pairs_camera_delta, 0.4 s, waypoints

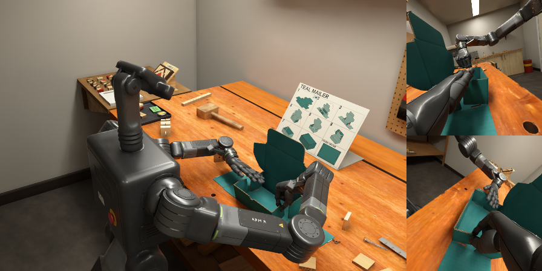R 283 262 1365, -10 90 42, -53 -40 74, 0, tips 15 44 124, 17 55 125, 7 45 62, -10 43 56, -22 42 51. L 147 217 1540, 0 97 -23, -63 17 75, 30, tips 56 -104 74, 27 -144 97, 4 -154 102, -18 -145 97, -40 -125 81. Base. Camera 934, 0 -89 -46

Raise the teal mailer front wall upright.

R: position x=+11 y=+11 z=+13 rotation rx=-0.4 ry=+0.3 rz=-0.5 grip=+1 thumb thumb_x=+8 thumb_y=+34 thumb_z=-20 index index_x=+8 index_y=-35 index_z=-22 middle middle_x=+0 middle_y=+0 middle_z=+0 ring ring_x=+0 ring_y=-1 ring_z=+0 little little_x=+0 little_y=+0 little_z=+0 | L: position x=-1 y=+4 z=+2 rotation rx=-0.4 ry=-0.7 rz=+1.3 thumb thumb_x=+0 thumb_y=+0 thumb_z=+0 index index_x=+0 index_y=+1 index_z=+0 middle middle_x=+0 middle_y=+1 middle_z=+0 ring ring_x=+0 ring_y=+0 ring_z=+0 little little_x=-1 little_y=+3 little_z=+5 | base forward=+0 left=+0 turn_left=+0.0
